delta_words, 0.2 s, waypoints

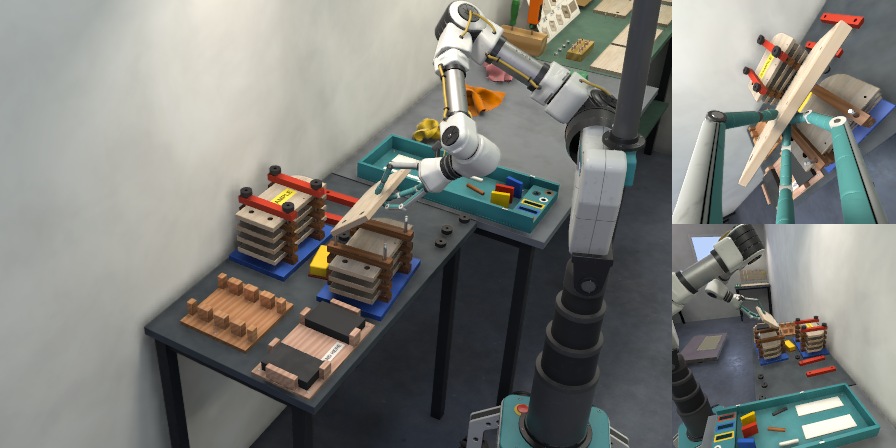R 111 1169 1793, -71 62 35, 55 79 -28, 7, tips 0 -15 195, 3 7 196, -3 7 195. Base. Camera 1437, 0 57 82, 100 0 0

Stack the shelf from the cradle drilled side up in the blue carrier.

R left 4 near 3 tipaway 0 open 46t500533485i462473473m538473473 B500501499
